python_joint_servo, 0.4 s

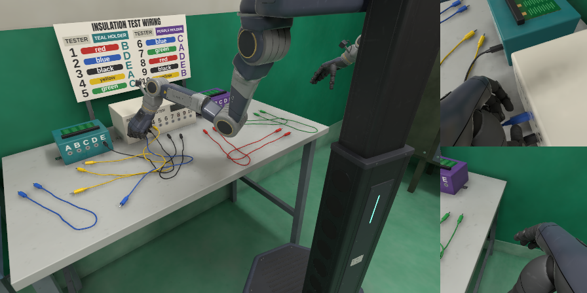R joints 80 35 -51 99 63 -89 -7, 444 -337 154, -4 40 -91, 100 9 0, 96, tips 15 -12 123, 21 106 124, 4 106 125, -13 107 122, -28 104 102. L joints 13 33 27 73 -27 -76 79, 526 503 43, 47 -14 -87, 28 -91 29, 12, tips 17 -28 106, 18 -66 108, 6 -43 73, -10 -42 63, -21 -39 58. Torso joints 662. Base. Camera -508 566 532, 81 -32 -50, -38 -92 -3
right.servo_j([1.396, 0.608, -0.892, 1.725, 1.100, -1.551, -0.131])
right.gripper.move(0.096)
right.move_thumb(0.015, -0.012, 0.123)
right.move_index(0.021, 0.106, 0.124)
right.move_middle(0.004, 0.106, 0.125)
right.move_ring(-0.013, 0.107, 0.122)
right.move_little(-0.028, 0.104, 0.102)
left.servo_j([0.225, 0.573, 0.478, 1.268, -0.471, -1.320, 1.375])
left.gripper.move(0.012)
left.move_thumb(0.017, -0.028, 0.106)
left.move_index(0.018, -0.066, 0.108)
left.move_middle(0.006, -0.043, 0.073)
left.move_ring(-0.010, -0.042, 0.063)
left.move_little(-0.021, -0.039, 0.058)
torso.move(0.662)
base.move(0.000, 0.000, 0.000)

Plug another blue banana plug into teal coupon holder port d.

right.servo_j([1.397, 0.608, -0.892, 1.726, 1.100, -1.552, -0.130])
left.servo_j([0.223, 0.396, 0.456, 1.615, -0.370, -1.391, 1.090])
left.move_index(0.017, -0.066, 0.108)
left.move_middle(0.006, -0.044, 0.074)
left.move_ring(-0.010, -0.042, 0.065)
left.move_little(-0.021, -0.039, 0.059)
